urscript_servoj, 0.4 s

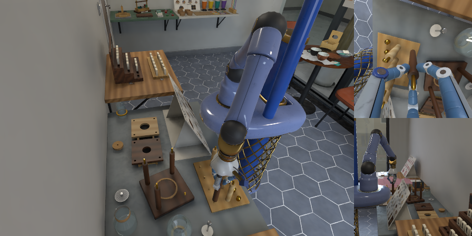R joints -77 37 -19 104 17 41 62, 273 411 164, 1 0 -100, 97 -23 1, 16, tips 0 -16 146, 14 8 146, -14 8 146. Torso joints 587. Base. Camera 522 784 815, -17 -75 -64, -98 20 2
servoj([-1.3523, 0.6477, -0.3351, 1.8238, 0.3016, 0.7137, 1.0845])
rq_move(226)
set_thumb([0.000, -0.016, 0.146])
set_index([0.014, 0.008, 0.146])
set_middle([-0.014, 0.008, 0.146])
set_torso([0.587])
set_base([0.000, 0.000, 0.0000])

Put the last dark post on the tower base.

servoj([-1.2278, 0.5986, -0.2210, 1.8110, 0.1766, 0.7471, 0.5445])
rq_move(253)
set_thumb([0.000, -0.002, 0.139])
set_index([-0.004, -0.002, 0.135])
set_middle([0.004, -0.002, 0.135])
